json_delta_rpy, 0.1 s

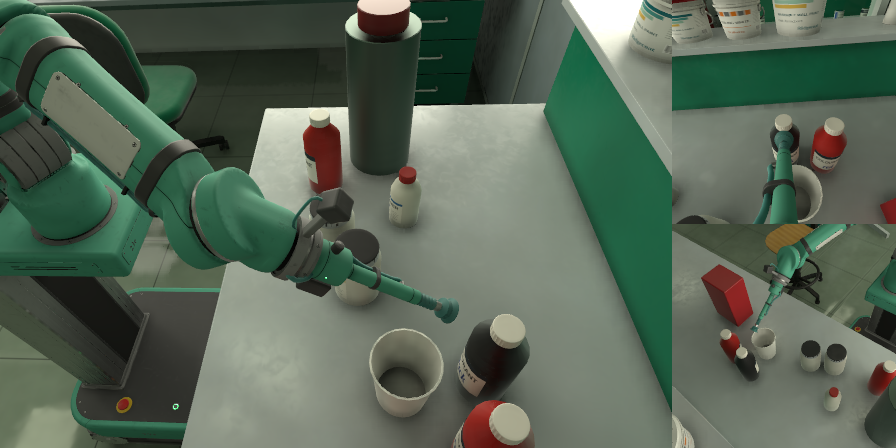R 772 -299 249, 81 0 -59, 6 -100 8, 40. Camera 668 -566 746, -7 63 -77, 100 5 -5

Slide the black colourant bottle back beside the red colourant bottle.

{"arm": {"position": {"x": -0.6, "y": 0.9, "z": 1.5}}}
